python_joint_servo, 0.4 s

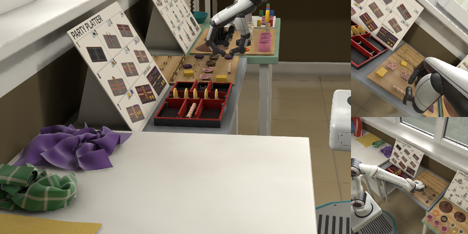R joints 36 4 122 38 43 -92, 526 -198 787, 1 2 -100, 99 16 1, 0, tips 24 51 155, 26 83 157, 9 62 105, -14 57 94, -30 55 84. Torso joints 316. Base. Camera 169 1582 1266, 27 -89 -35, -96 -28 -4
arm.servo_j([0.634, 0.067, 2.136, 0.660, 0.743, -1.607])
arm.gripper.move(0.000)
arm.move_thumb(0.024, 0.051, 0.155)
arm.move_index(0.026, 0.083, 0.157)
arm.move_middle(0.009, 0.062, 0.105)
arm.move_ring(-0.014, 0.057, 0.094)
arm.move_little(-0.030, 0.055, 0.084)
torso.move(0.316)
base.move(0.000, 0.000, 0.000)

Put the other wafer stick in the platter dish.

arm.servo_j([0.687, 0.150, 2.102, 0.706, 0.727, -1.717])
arm.gripper.move(0.001)
arm.move_thumb(0.025, 0.050, 0.155)
arm.move_index(0.026, 0.081, 0.157)
arm.move_middle(0.008, 0.062, 0.106)
